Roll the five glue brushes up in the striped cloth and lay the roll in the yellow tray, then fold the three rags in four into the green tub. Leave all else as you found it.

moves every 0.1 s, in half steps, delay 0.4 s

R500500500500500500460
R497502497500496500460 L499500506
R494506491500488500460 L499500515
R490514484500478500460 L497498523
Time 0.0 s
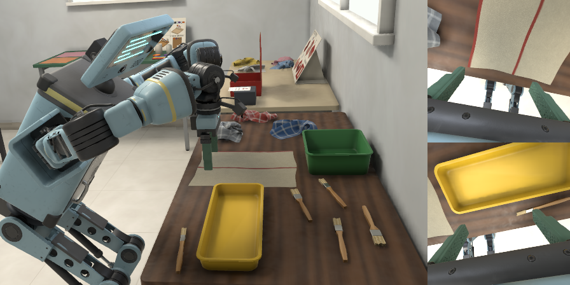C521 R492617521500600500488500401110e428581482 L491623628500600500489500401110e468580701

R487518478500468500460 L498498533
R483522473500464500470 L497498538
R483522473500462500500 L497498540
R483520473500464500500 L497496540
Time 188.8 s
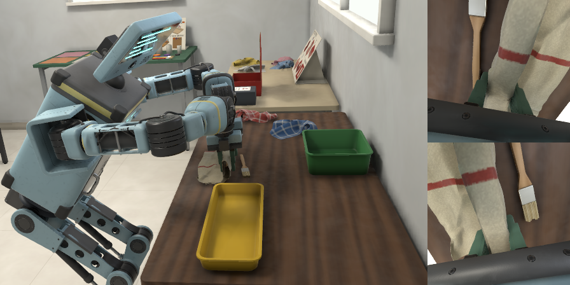C521 R503657593507600499600493493025e464599525 L505656624507600499400507506033e483600700

hold
hold
hold
hold
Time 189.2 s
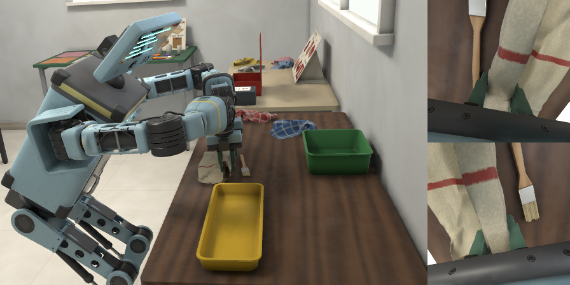C521 R503657593507600499600493493025e464599525 L505656624507600499400507506033e483600700

hold
hold
hold
hold
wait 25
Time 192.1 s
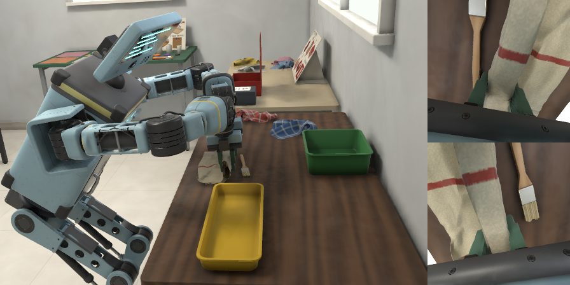C521 R503657593507600499600493493025e464599525 L505656624507600499400507506033e483600700

hold
hold
hold
hold
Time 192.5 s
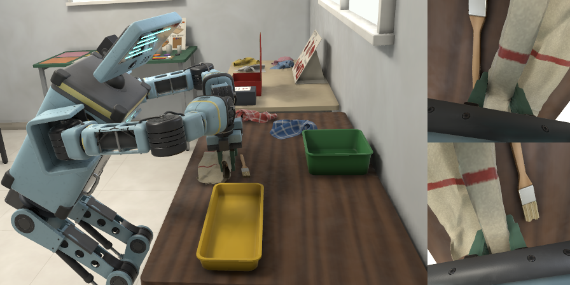C521 R503657593507600499600493493025e464599525 L505656624507600499400507506033e483600700

hold
hold
hold
hold
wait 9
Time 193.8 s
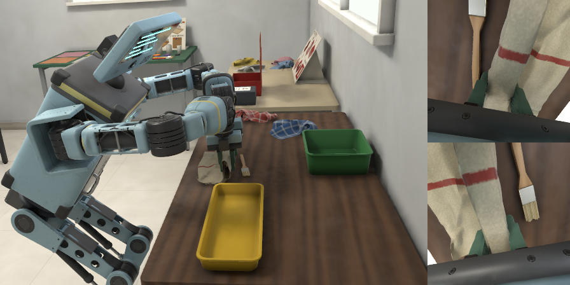C521 R503657593507600499600493493025e464599525 L505656624507600499400507506033e483600700

hold
hold
hold
hold
hold
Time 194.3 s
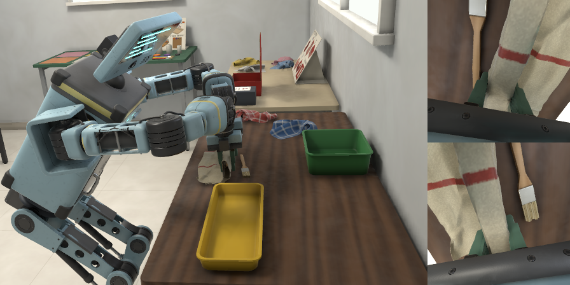C521 R503657592507600499600493493025e464599525 L505656624507600499400507506033e483600700

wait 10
R498506499 L494508501
R498512499 L494514501
R498516499 L495518503
R496514499 L497516503
R496510499
R498502499 L496504501
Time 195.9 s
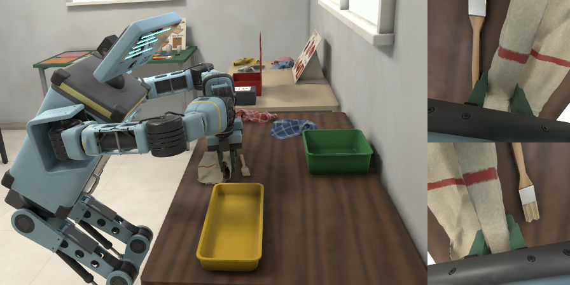C521 R503658592507600499600493494025e464599525 L505657624507600499400507506033e483600700

hold
hold
hold
R498498500500500500500 L498500500500500500500
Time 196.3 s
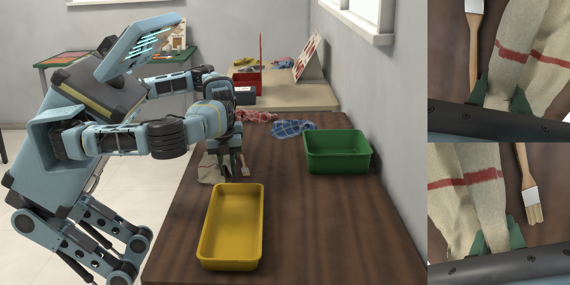C521 R503661592507600500600493493025e464601525 L505660624507600499400507506033e484602701

hold
hold
hold
hold
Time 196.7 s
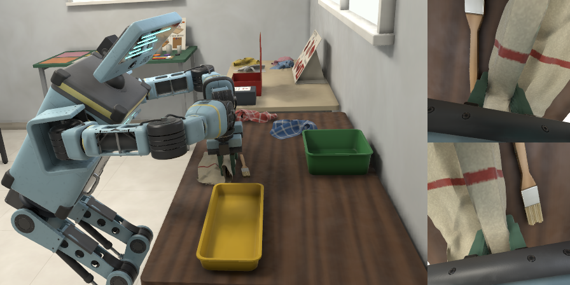C521 R503661592507600499600493493025e464601525 L505660624507600499400507506033e484602700

R498500500500500500537 L496500501500500500529
hold
hold
L502500500
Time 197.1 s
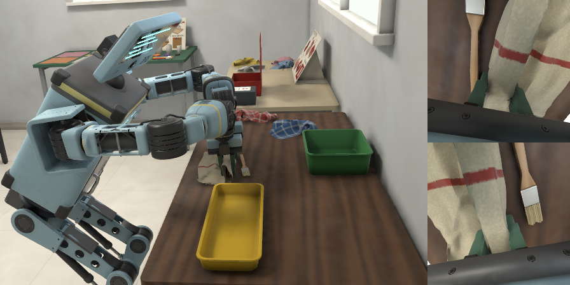C521 R503661592506600499600494493025e464601525 L505660624507600498400507506033e484602701

hold
hold
hold
hold
